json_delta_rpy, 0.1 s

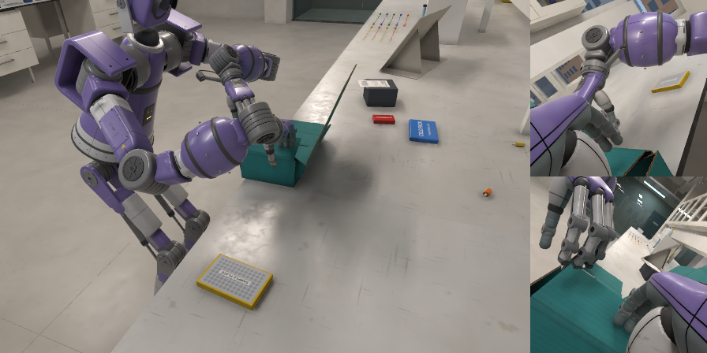R 534 -119 1001, 1 29 -96, 0 96 29, 55, tips 15 12 124, 21 81 125, 4 82 125, -12 82 122. L 408 -59 1028, 25 -25 -94, -67 66 -35, 66, tips 15 -6 125, 21 -87 125, 4 -87 125, -13 -87 122. Base. Camera 807 -912 1479, -31 78 -55, 94 35 -2

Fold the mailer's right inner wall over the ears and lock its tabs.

{"right": {"grip": 0.54}, "left": {"position": {"x": -0.3, "y": -7.4, "z": -7.0}}}
